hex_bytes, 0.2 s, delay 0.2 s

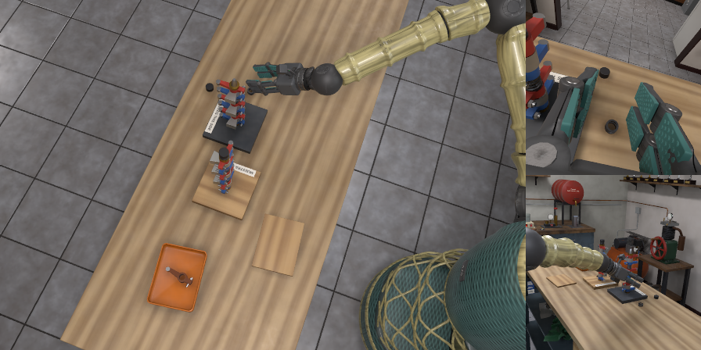R 34 1232 797, -81 50 31, 36 0 93, 45. Camera 1364, 4 93 37, 100 -4 0

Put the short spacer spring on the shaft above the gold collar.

7298559068018007FF99B
